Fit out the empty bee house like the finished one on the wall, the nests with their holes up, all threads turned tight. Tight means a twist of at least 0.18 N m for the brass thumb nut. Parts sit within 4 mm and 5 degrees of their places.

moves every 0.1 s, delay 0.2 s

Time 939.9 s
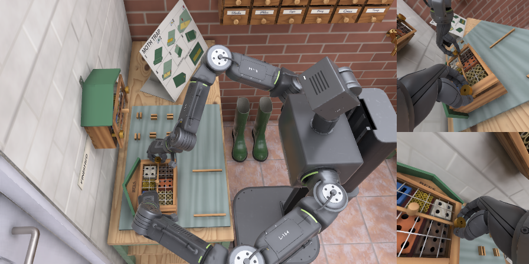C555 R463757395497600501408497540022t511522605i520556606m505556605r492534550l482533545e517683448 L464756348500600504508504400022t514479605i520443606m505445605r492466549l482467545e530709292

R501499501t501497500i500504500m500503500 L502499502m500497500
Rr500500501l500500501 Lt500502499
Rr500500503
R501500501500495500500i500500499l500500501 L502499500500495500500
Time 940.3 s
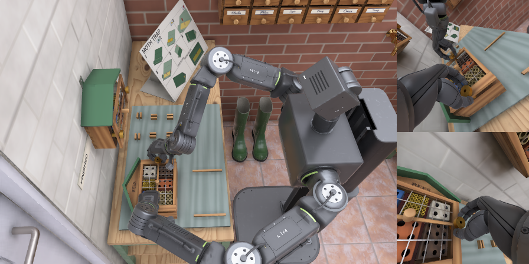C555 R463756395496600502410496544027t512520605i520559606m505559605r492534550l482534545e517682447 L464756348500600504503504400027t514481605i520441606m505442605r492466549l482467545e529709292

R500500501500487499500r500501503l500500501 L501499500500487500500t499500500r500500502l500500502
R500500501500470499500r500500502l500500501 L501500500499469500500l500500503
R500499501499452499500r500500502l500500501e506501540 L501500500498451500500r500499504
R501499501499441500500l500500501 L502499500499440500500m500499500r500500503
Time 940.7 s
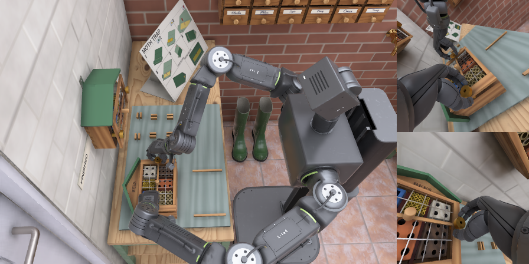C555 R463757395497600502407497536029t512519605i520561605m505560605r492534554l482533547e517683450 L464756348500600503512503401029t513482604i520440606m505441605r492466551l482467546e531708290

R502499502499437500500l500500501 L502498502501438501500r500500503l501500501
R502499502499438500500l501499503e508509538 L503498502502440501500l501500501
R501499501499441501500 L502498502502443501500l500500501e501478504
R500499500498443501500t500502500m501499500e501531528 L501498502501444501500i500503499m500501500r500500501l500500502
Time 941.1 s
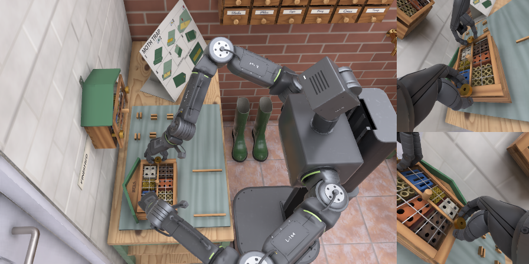C555 R463757395498600500404498473029t512519605i520561605m505560605r492534555l481533548e520684464 L464757348499600500570501428029t513482604i520440606m505440605r492466554l482467548e537698284

R499498500498443501500t500506500i500496500m501495500e496556526 L500498501501442502500t500496500i500506499m500505500
R498498501498441501500 L499498500500440502500i500505500l500500501
R499499502498444501500t500503500i500496500m500495500 L499497500500443502500t500496500i500499500m500505500
R501499501497454500500t500500499i500496500m500496500 L500498500499454502500t500496500m500505500e480493530
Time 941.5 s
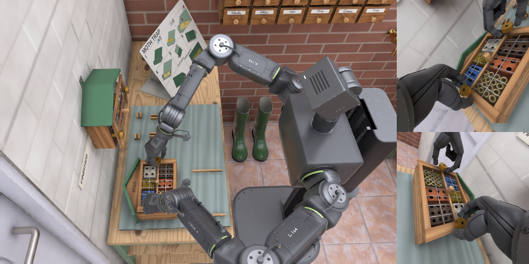C555 R463757394499600500440499420024t513521605i520559605m506557605r492534555l482532550e520697472 L465757348499600500599501484025t513480604i520443605m505442605r492466555l482467550e535694288

R502499500497475500500t500502499i499500500m500499500 L501498500499475501500t500497499i499502499m500501499
R502499500498506500500t500507498i499499499m500498499l500500499 L501499499499506501500t501492498i499506499m500502498r500500498l500500498e501495500
R502499500500532500500t500513497i499497499m499497498r500500498l500500498 L501499500500532500500t502487497i499508499m500504498l501500498
R502499500500549500500t500515497i499495499m499495498l501500498 L501499500500549500500i500505499r500500497l501500498
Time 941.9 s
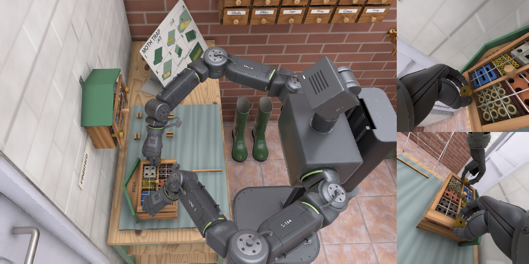C555 R463757395500600497481497402022t513521605i520557605m506555606r492534555l482532550e518706472 L464757348497600499596503529022t512479604i520444605m505445605r492466555l482467550e531692294

R502499499500556501500t501513497m500494498r500500498l501500498 L501499500501556500500l501499498
R502499499499558501500t502512497i499494499m500494498r500500498l501500498e502468490 L500499500501558500500i499505499r500500498
R501499499499559501500r500500498l500500498 L500499500501559501500i499507498m500505498r500500498l500500498
R501499500499560501500r500500498l500500498 L500499500501559501500r500500498l500500498
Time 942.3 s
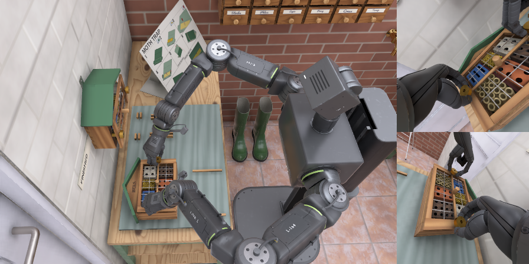C555 R463757395498600499434498425019t512524604i520556605m505555605r492534553l483533548e520693472 L465757348498600500597502477019t513477604i520445605m505445605r492466552l483467547e536694286

R500498500499560502500 L500498500501560502500r500500498
R500499500499562502500t503512497r500500498l500500498e489490456 L500499500501562501500r500500498l500500498
R500499500500563501500t502510497i499495499m500495498e491482444 L500499501502563501500t500491498i499505499m500504499
R501499500501554501500t501505499i500498499m500498499r500500499l501500500e495479444 L501498502503554501500t500496499i499502500m500502500l500500499
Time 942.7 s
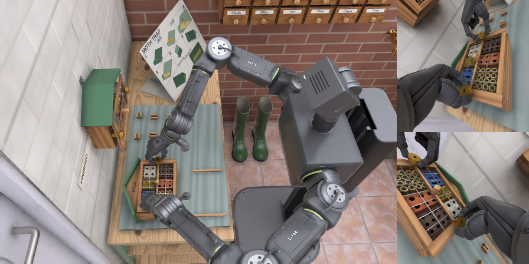C555 R463757395498600500402498482019t512524605i520556605m505555605r492534551l483533546e518690464 L464757348499600501562501422019t514477604i520445605m505445605r492466550l482467545e536703285

R501499500501539501500t500501500i500501500m500501500r500500501l500500501 L502498502503539500500t499500500i500501500m500499500r500500501l500500501
R501498501501509501500t500499500i500502500m500502500e501490485 L502499502501510500500t499501500i500500499
R501499502501479500500i500503500m500502500 L502499502499479500500t499502500i500499500m500498500
R501499502500455500500t501499500i500503500m500503500 L502499501498455500500t499502500i500498500m500497500e518480479
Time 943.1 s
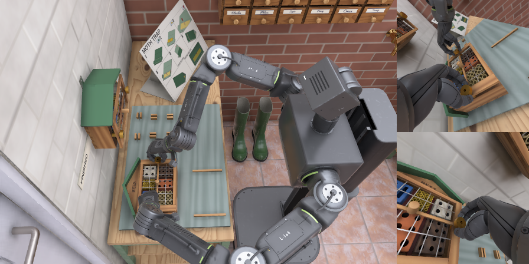C555 R463757395497600501407497537022t510522605i520556605m505555605r492534550l482533545e517685450 L464757348500600504511504401022t515478605i520444606m506444605r492466550l482467545e531709291

R502499501500442500500t501498499i500503500m500504500 L502499501499442500500t499502500i500497500m500497500
R502499501500437500500i500501500 L502499501500438501500e515459490
R501500502500437500500m500501500 L503499502501438501500e508464499
R501500502499438500500r500500502l500500501 L502498502502439501500r500500502l500500501
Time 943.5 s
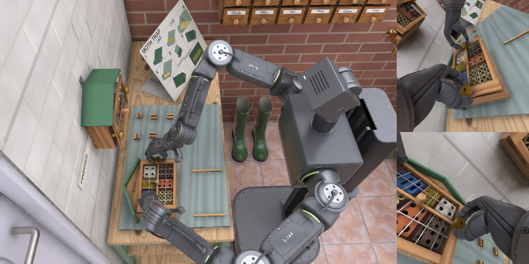C555 R463757395497600500400497499027t512520605i520560605m505559605r492534551l482533546e519684459 L464757348499600501548501413026t514480605i520442605m506442605r492466550l482467545e535704285

R500499501499441501500 L501498502502441502500m500499500l500500503
R498498500498442501500t501501500i500499500m500498500r500500504l500500504e496552521 L499497501501441502500t499497500i500502500m500501500r499500505l500500505
R498498500498439501500t501504500i500496500m500495500 L499497500500438502500t499494500i500505500m500504500
R500499501498436500500 L499498500500436502500e474492539
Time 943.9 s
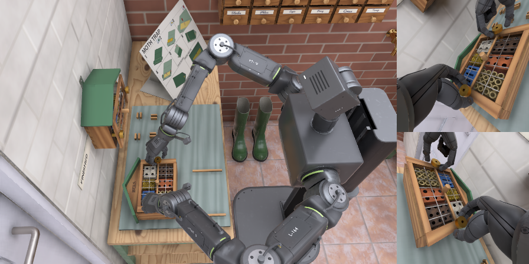C555 R464757395499600500430499429028t512519604i520560605m505560605r492534552l482533547e520693471 L465757348499600500596501471028t513481605i520441605m506441605r492467552l482467547e536693287

R501499501497445500500t500500501i500496500m500495500 L500498500499445502500t500497500i499505500m500504500
R503499500497461500500i500500501m500499500 L501498500499461502500i499500500m499500500
R502499499498492500500t500503499i500498499m500498499 L501498500499492501500t502492498i499501500m500501500r500500499l500500499
R502499500500523500500t501509498i499496499m500497498r500500498l500501498 L501499500500522500500t503487497i499503499m500503499r500500498l500500498e508501487
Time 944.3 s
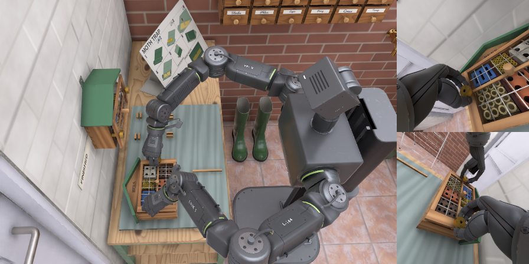C555 R463757395500600498488498401023t512521604i520557605m505555605r492534555l482533550e517708469 L464757348497600499593503535022t511479605i520445605m506445605r491466555l482467550e529690298

R502499500500545500500t501511497i499495498m500495498l501500498 L501499500500545499500t503485496i499506498m500504498r500500497l501500498
R502499500500556501500r500500497l501500498e510457512 L501499500500556500500t502486496l501500498
R502499500499559501500t502510498i499494499m500493498l501500498 L501499500500559500500t500486496i500507498m500505498r500500498l501500498
R502499500499559501500r500500498e504462492 L501499500500560500500r500500498l501500498
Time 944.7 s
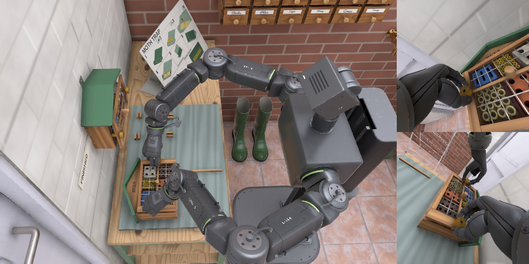C555 R463757395499600499465499406020t512523604i520556605m505555605r492534553l482533548e519702473 L465757348498600500599502513020t513477605i519445605m505445604r491466553l482467548e533691291

R502498500498558501500m500494498r500500498l500500498 L500499500501559500500r500500498l500500498
R501498501498559501500r500500498l500500498 L499498500501558501500r500500498l500500498
R501498500499560502500 L499498500502558501500
R501499500500563501500r499500498l500501498e489491458 L500498500502561501500r500499498l500499498
